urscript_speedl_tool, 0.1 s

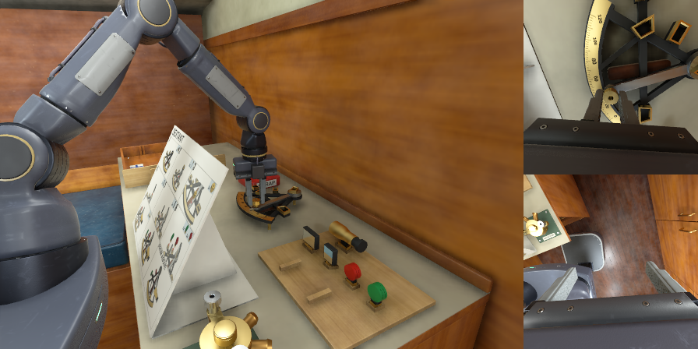R -58 11 -40, 0 100 0, 19 0 -98, 110. L -26 344 739, 0 100 0, 97 0 23, 24. Base. Camera 406, -1 34 94, 100 3 0

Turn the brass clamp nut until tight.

speedl(in_tool([0.000, 0.000, 0.000, 0.00, 0.00, 0.00]), a=5) # right
rq_move(0) # right
speedl(in_tool([0.005, 0.004, 0.002, -0.02, -0.03, 2.09]), a=5) # left
rq_move(255) # left
set_base([0.000, 0.000, 0.00])
